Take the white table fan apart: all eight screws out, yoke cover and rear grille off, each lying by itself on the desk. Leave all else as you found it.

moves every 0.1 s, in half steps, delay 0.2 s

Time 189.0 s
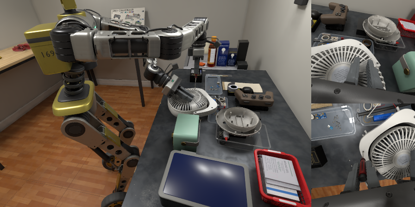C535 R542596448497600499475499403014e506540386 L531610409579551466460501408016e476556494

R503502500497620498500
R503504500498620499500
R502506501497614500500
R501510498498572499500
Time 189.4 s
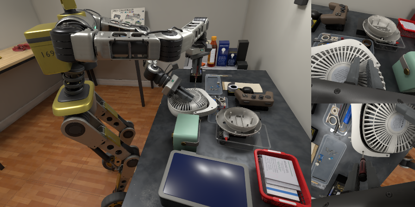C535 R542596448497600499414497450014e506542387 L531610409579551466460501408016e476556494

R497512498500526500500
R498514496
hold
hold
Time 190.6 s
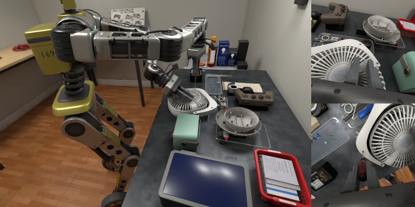C535 R541596447499600500455499411014e506542385 L531610409579551466460501408016e476556494

R501512496500376503500
R501512496502376504500
R501512496503376502500
R501512496502376501500
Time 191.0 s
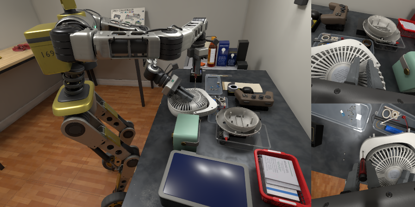C535 R541596447498600499542500409014e506541385 L531610409579551466460501408016e476556494

R501512498502376501500
R501514498500376503500
R501512498500376503500
R501512498502376501500
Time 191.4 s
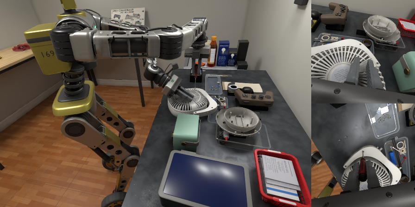C535 R542596447499600500597501476014e506540385 L531610409579551466460501408016e476556494

R501514498503374502500
R501514498502374504500
R501512498500376503500
R500512500502376501500
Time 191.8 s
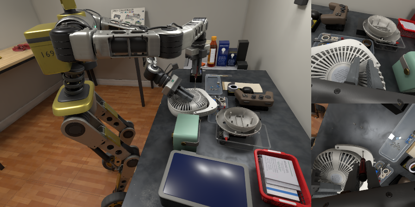C535 R542596447499600500579501561014e506539385 L531610409579551466460501408016e476556494

R500514500502376504500
R500512500500376503500
R500510500502376501500
R500508500503392502500
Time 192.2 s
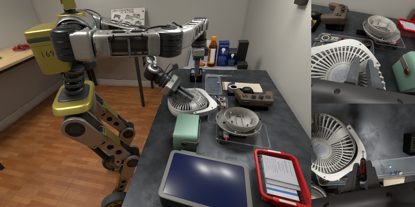C535 R542596447498600500502500600014e506539385 L531610409579551466460501408016e476556494

R503504500500474503500
R504502501499564502500
R504502501497610500500
R504502501497620500500
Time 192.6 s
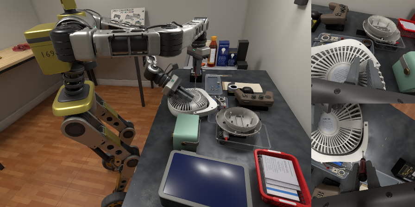C535 R542596447498600500462499592014e506538386 L531610409579551466460501408016e476556494

R503502500498620499500
R503502500498622499500
R503502500498622499500
R503502500497620498500
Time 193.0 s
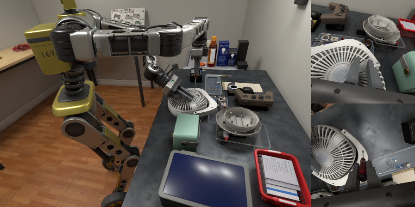C535 R542596447497600499547502588014e506538386 L531610409579551466460501408016e476556494

R503502500497620498500
R503502500497622498500
R501502498497622498500
R500502500497622498500
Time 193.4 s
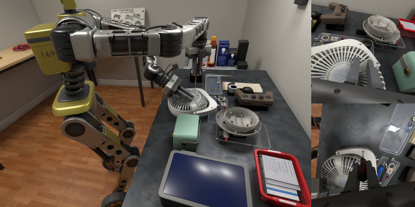C535 R542596447497600499598503519014e506539386 L531610409579551466460501408016e476556494

R502502501497620498500
R502502501498620499500
R502502501498622499500
R502502501498622499500
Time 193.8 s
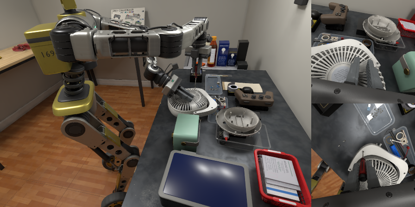C535 R542596447497600499576501435014e506539386 L531610409579551466460501408016e476556494

R503502502497620498500
R503502502496620499500
R503502502498622499500
R503502500498622499500
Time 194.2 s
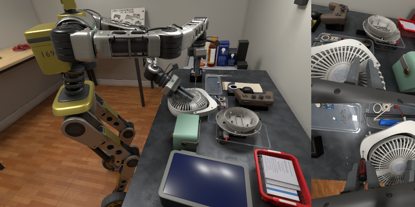C535 R542596448497600499497499400014e506540386 L531610409579551466460501408016e476556494

R504502501498622499500
R504502501497622500500
R502504501497620500500
R500506500497612500500e499514502
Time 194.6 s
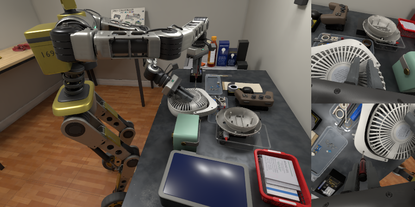C535 R542596448498600500419498441014e506541386 L531610409579551466460501408016e476556494

R497510498497572500500
R495514496
hold
hold
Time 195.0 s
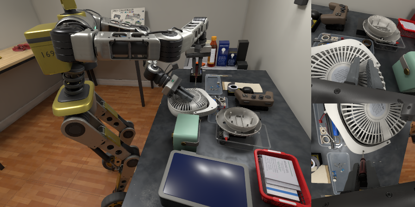C535 R542596448499600500400499502014e506542386 L531610409579551466460501408016e476556494

R497516498499500504500
hold
hold
R500508497
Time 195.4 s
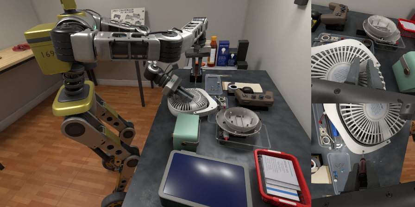C535 R542596448499600500400499503014e506543386 L531610409579551466460501408016e476556494

R501502498
hold
R502504501499490502500
R498508499500452500500
R497510498502410501500
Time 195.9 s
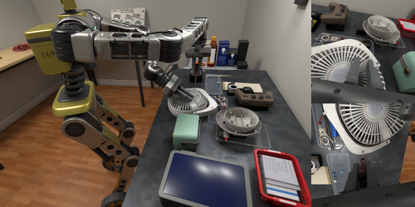C535 R542596448498600500400498502014e506543386 L531610409579551466460501408016e476556494

R498512496503388502500
R498512496502392504500
R500512497500430503500
hold
